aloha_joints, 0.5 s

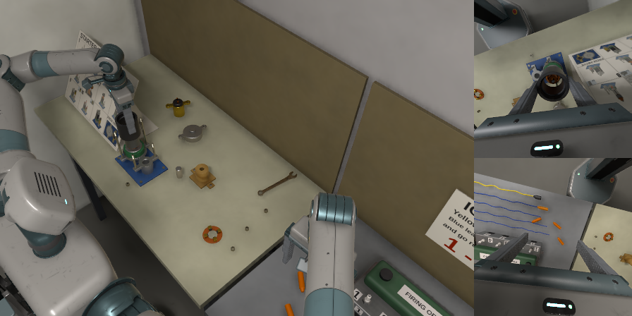R joints -7 122 26 114 -54 91 -146, 424 -428 317, 0 0 -100, 0 100 0, 128. L joints 118 67 -100 117 106 -98 37, 487 384 200, 0 0 -100, 24 97 0, 75. Torso joints 659. Base. Camera 11 -585 1202, 47 45 -76, 69 -72 1
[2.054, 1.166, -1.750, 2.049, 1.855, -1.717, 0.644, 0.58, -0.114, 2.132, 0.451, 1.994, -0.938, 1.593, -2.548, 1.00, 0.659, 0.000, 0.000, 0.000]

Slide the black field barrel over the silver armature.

[2.019, 1.180, -1.789, 2.081, 1.808, -1.659, 0.650, 0.50, -0.114, 2.130, 0.450, 1.996, -0.940, 1.592, -2.547, 1.00, 0.660, 0.000, 0.000, 0.000]
